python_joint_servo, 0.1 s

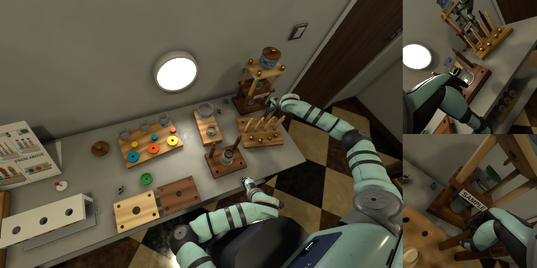R joints 43 67 -41 75 64 -69 76, 573 -503 141, 0 0 -100, 82 -57 0, 14, tips 13 26 104, 20 49 105, 5 55 105. L joints 61 14 -77 118 61 -118 120, 316 -94 143, 0 0 -100, -91 42 0, 61, tips 13 11 103, 13 -89 103, 5 -37 63. Torso joints 285. Base. Camera 306 228 965, 36 -34 -87, -58 -81 7
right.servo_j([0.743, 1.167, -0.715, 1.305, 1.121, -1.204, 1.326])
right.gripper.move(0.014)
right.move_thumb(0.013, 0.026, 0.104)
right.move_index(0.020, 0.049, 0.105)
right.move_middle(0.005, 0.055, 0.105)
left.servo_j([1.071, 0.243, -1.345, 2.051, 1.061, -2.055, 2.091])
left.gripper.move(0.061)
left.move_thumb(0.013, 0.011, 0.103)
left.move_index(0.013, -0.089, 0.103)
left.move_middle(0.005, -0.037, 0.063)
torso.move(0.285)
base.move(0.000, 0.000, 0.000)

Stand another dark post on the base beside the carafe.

right.servo_j([0.751, 1.182, -0.708, 1.323, 1.142, -1.229, 1.331])
right.gripper.move(0.000)
right.move_thumb(0.014, 0.035, 0.101)
right.move_index(0.019, 0.045, 0.103)
right.move_middle(0.005, 0.049, 0.103)
left.move_thumb(0.013, 0.010, 0.104)
left.move_index(0.012, -0.089, 0.103)
left.move_middle(0.005, -0.037, 0.062)
